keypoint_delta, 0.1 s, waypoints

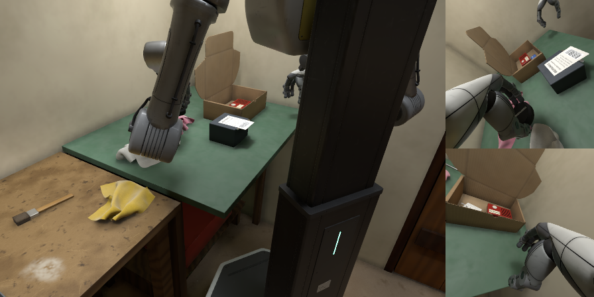R 310 437 1202, 0 100 0, -44 0 90, 63, tips 12 11 134, 25 90 135, 7 90 135, -11 91 132. L -143 408 1000, -8 100 4, -38 1 -93, 47, tips 13 -17 134, 25 -78 135, 7 -82 135, -11 -74 131. Base. Camera 1350, 1 50 87, 100 -3 0

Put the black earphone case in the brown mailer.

R500500500502500496498500504t500500500i500500500m500500500r500500500 L542500516504500513493500486t501486498i499509498m500505499 B500500500
